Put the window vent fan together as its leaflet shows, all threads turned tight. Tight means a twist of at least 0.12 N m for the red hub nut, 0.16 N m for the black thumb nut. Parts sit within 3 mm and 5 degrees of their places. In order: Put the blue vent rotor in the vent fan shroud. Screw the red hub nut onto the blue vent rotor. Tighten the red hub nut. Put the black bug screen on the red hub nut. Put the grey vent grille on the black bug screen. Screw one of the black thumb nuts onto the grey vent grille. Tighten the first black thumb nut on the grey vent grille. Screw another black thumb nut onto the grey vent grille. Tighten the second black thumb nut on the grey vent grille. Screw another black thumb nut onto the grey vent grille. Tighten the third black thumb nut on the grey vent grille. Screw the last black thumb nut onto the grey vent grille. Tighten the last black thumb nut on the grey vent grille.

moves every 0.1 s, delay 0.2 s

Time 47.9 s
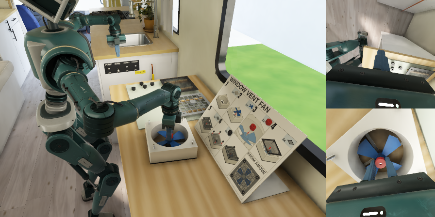C533 R508654432500600500516500599028e455591379 L430626592500600500596500528000e363581626

R500500500500548499500
R501500499499535500500
R501500499499520500500
R500500500500508500494
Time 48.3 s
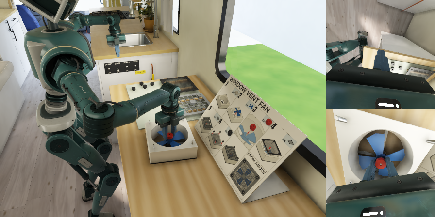C533 R508654433500600500586499551030e455591379 L429626592500600500596500528000e363581626

hold
hold
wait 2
R500500500500510500500
R500500500500520500500
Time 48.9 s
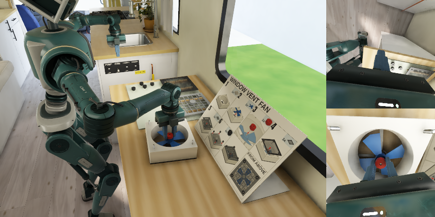C533 R508654433500600500592500540029e456592379 L429626592500600500596500528000e363581626

R500500500500525500500
R500500500500524500500
R500500499500516500500
hold
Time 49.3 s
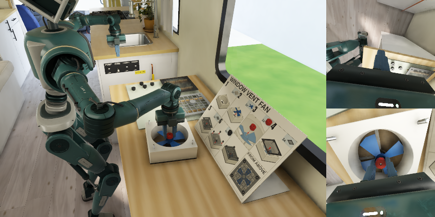C533 R508654433500600500598500518028e456592379 L429626592500600500596500528000e363581626

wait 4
R499500499
hold
hold
R499500499499501500515
R499499499 L501500500
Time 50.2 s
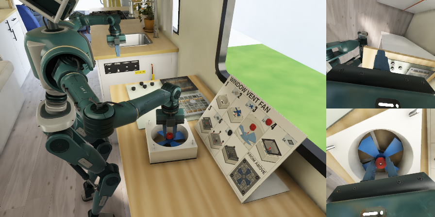C533 R508654433500600500600500505029e455592379 L430626592500600500596500528000e363581626

R500491499 L509503499
R501481502500497500500e502492500 L520506498
R503473512500480502500e510497507 L533510498501500499500
R506471525500461503460e521505516 L543513498501500497500
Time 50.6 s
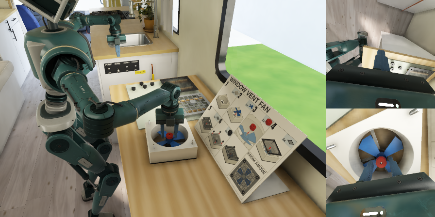C533 R507652432500600500600500504044e455591379 L431626592500600500596500528000e365581626

R509482540499452504460e533511528 L551516497501500496500
R512493551498450503461 L557517497501500495500
R513499556497450503500 L560517497501501495500
R513500556497450502500 L559518497501501495500
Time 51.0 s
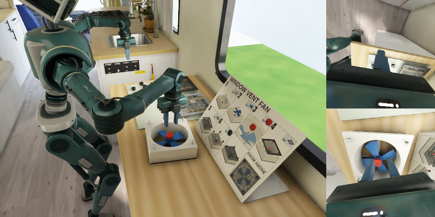C533 R510642442497600498587503550030e464592385 L448632591503600501596497528000e381582626

R513502556497450502500 L559517497502500495500e545504483
R514504557497450501500 L559517497502500495500
R515507556497450500500 L560517497501500495500
R514509557497450500500 L559518496501500495500
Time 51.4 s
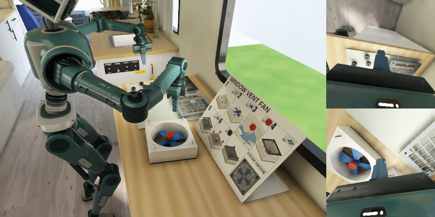C533 R515642466498600491529509595000e480597406 L474639590509600503596490527000e401584620

R514510556498450499500 L556516497502500494500
R515509556498450498500 L552515497502500494500
R515509557498450497500 L544512498501500495500
R515510558499450497500 L537510499501500496500
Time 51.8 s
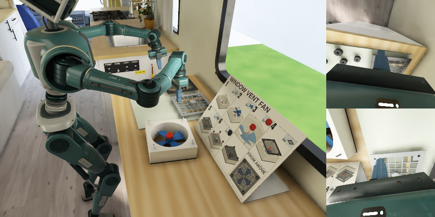C533 R521644488504599488465513593000e488598429 L496646589515599504595485527000e419588608

R514510555499450497500 L528507500501500497500
R514509550499450497500 L519504499
R511507544500449497500 L510502499
R509506537501453497500
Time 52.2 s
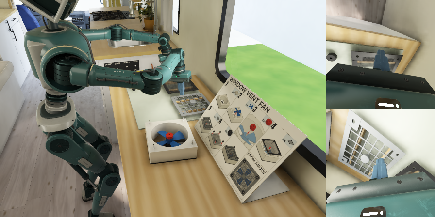C533 R528649515517598493409518536000e489597449 L515652588520598506594479526000e430592597

R507505528502470498500
R505504519 L500500501
R502502509
hold
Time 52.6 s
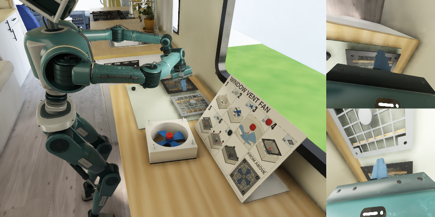C533 R531651530522598505405522478000e487596460 L517652587521598506594478526000e432592594

R500500500
hold
hold
hold
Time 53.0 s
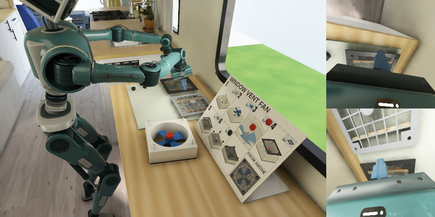C533 R532652534522597507406523475000e486596463 L517652588521598506594478526000e432592594

hold
R501505501 L501506499e499499499
R502511502499499500500 L501513497500500499500
R502515502 L501516498
R501514501 L500517499
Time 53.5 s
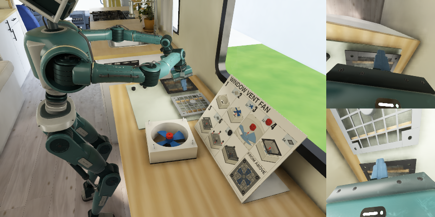C533 R532653534522597507406523475000e486597463 L517654587521597506594478526000e432592594

R500511500 L500513500
R500508500500499499500 L500509499
R499505502 L501505497
R498502504 L502502495
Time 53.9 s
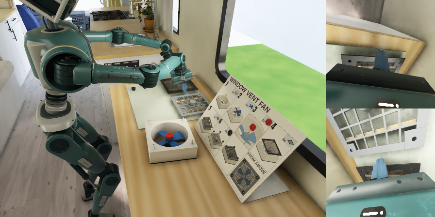C533 R533659535522597506406523474000e485599465 L517660587522597506594477526000e432595593

R498500505 L502500495
R499500506 L501500494
hold
hold
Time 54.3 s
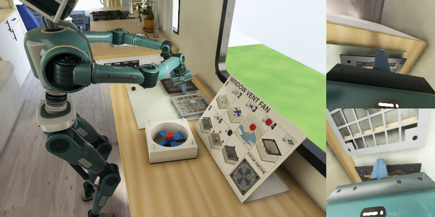C533 R532660535522597506406523473000e485600466 L518661586522597507594477526000e433596592

L502500494
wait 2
R497499506 L502500493
R496498507 L502498492
R496492507 L502493492
R495485506 L501485491
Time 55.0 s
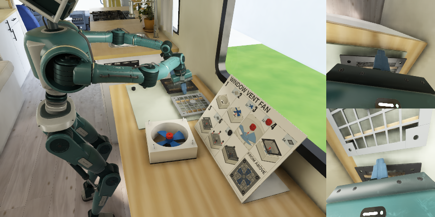C533 R533660535523597505406523474000e484600467 L518661586521597508594477527000e433596592

R490478501 L494478486498500499500
R483475495502498501500 L485476480498499499500
R473478487502497501500 L474479471498499499500e486486521
R464483481502497501500 L466484464
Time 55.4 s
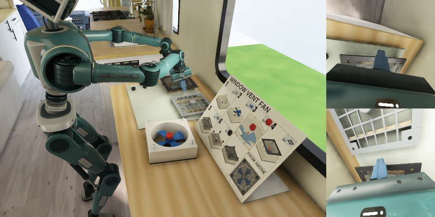C533 R532655534523597504406523474000e486597465 L517656585521597508593477527000e432593594

R460486477502497501500 L461487461498500500500
R459488476502497501500 L461488460498499500500
R459489476502497501500 L461489460
R458489476502497501500 L460490460497499500500
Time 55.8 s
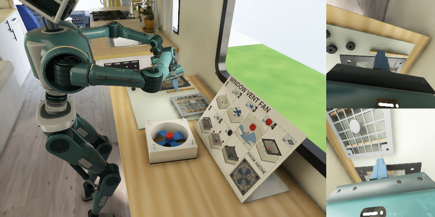C533 R519648524523597505407523471000e489595448 L503649575522597509593477530000e425589603

R460489478502497501500 L462490462e494493506
R463490480503497502500 L464490464497500499500
R468491484503497502500 L469492468498499499500
R473492487502497501500 L475493472
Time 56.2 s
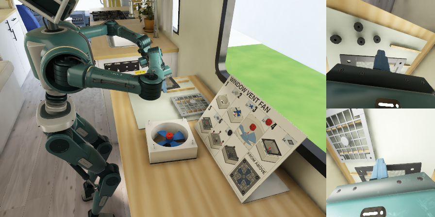C533 R503644511523597505408523468000e489595433 L486645561521597510592477533000e420587607

R479494492502497501500 L482494477497500500500
R484495497502497501500 L487495481497500500500
R490497501 L493497486
hold
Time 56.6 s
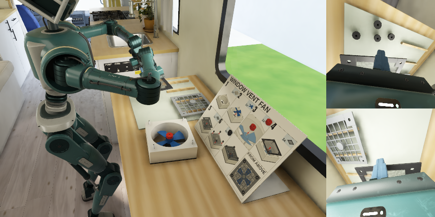C533 R493641502523597506409523466000e487594425 L474643552521597511591477535000e420585608

hold
hold
B500498499
B500492497
B500487495
